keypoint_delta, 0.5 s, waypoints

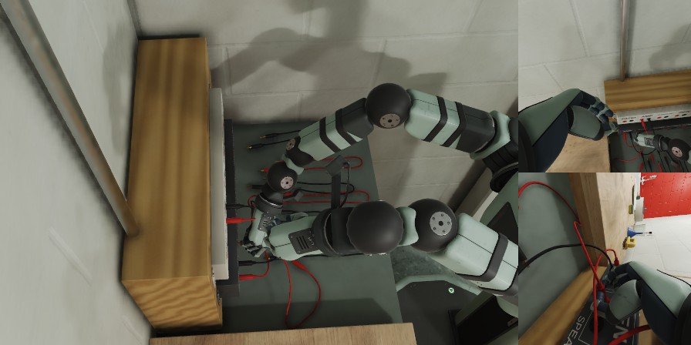R -38 1220 502, -56 83 -3, 5 0 -100, 2, tips 16 28 90, 18 47 92, 5 38 52, -8 36 47. L 34 776 356, -8 79 60, 90 -20 39, 9, tips 13 -29 105, 18 -50 105, 3 -50 105, -10 -51 102. Base. Camera 1363, -1 87 50, 100 1 0

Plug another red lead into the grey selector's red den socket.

R497500500500499509501499490t498495500i496510499m500498510r500497508 L499500500504500502496502498t500500500i500499500m500500500r500499500 B500500500
